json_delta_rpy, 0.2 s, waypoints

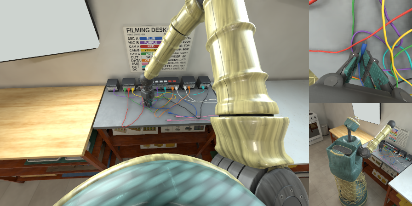R 677 -226 25, 0 0 -100, 43 -90 0, 10. Base. Head -24 49. Camera 122 -32 703, 60 -27 -75, -40 -92 0

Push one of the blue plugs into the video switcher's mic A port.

{"arm": {"position": {"x": 8.7, "y": -9.1, "z": -0.5}, "rotation": {"roll": 0.0, "pitch": 0.0, "yaw": 1.6}, "grip": 0.05}}
